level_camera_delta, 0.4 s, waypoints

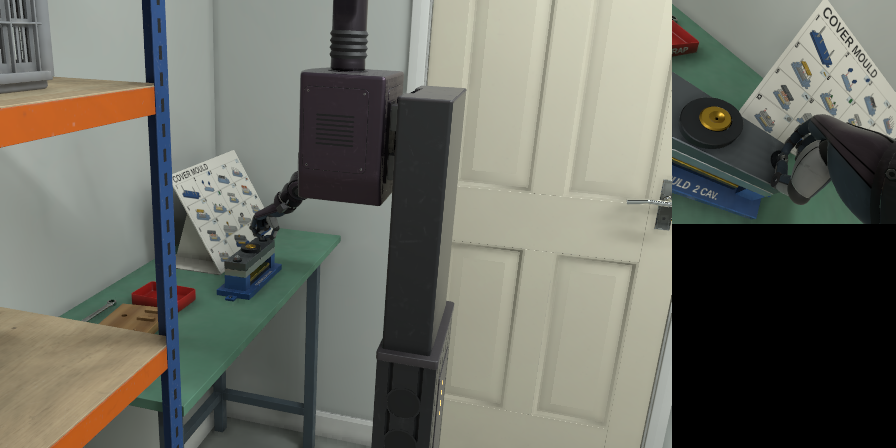R -181 572 1681, -6 100 4, -89 -7 45, 2, tips 14 29 90, 16 51 92, 6 38 53, -8 35 47, -18 35 43. Base. Camera 663, 1 30 96, 100 -4 0

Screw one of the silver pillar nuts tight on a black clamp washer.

R500506500499500500501t500498500i500502500m500500500r500500500l501499501 B500500500
